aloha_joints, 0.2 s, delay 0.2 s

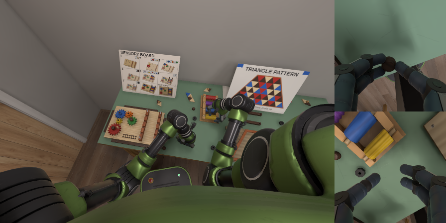R joints 32 -6 124 36 -99 126, 406 -351 121, -1 1 -100, -83 -56 1, 31, tips 0 -24 145, 12 23 147, -12 23 146. L joints -51 6 105 42 -104 105, 289 -146 87, 0 -1 -100, -75 -66 1, 13, tips 0 16 145, 12 -15 146, -12 -14 146. Torso joints 650. Base. Camera 97 -12 838, 48 -8 -87, -16 -99 0
[-0.883, 0.102, 1.834, 0.729, -1.813, 1.834, 0.11, 0.000, 0.016, 0.145, 0.012, -0.015, 0.146, -0.012, -0.014, 0.146, 0.563, -0.103, 2.172, 0.636, -1.720, 2.198, 0.24, 0.000, -0.024, 0.145, 0.012, 0.023, 0.147, -0.012, 0.023, 0.146, 0.650, 0.000, 0.000, 0.000]

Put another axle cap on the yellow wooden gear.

[-0.540, -0.033, 1.995, 0.716, -1.805, 1.899, 0.00, 0.000, 0.004, 0.141, 0.012, -0.006, 0.143, -0.012, -0.006, 0.143, 0.266, 0.057, 1.923, 0.430, -1.417, 2.507, 0.24, 0.000, -0.024, 0.145, 0.012, 0.024, 0.147, -0.012, 0.023, 0.146, 0.650, 0.000, 0.000, 0.000]
